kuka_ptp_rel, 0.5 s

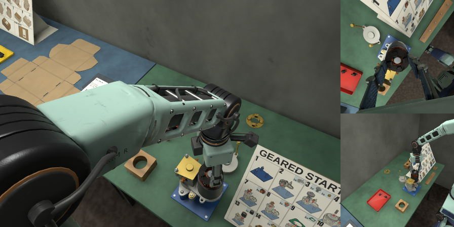R joints -1 13 -6 118 2 49 38, 428 -30 1075, -1 0 -100, -70 -72 0, 59. Torso joints 442. Base. Camera 163 -159 1719, 45 42 -79, 58 -81 -10

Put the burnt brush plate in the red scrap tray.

PTP_REL {A1 -4.54, A2 0.97, A3 2.02, A4 -5.47, A5 -0.55, A6 4.47, A7 6.95}
GRIP(49.3)
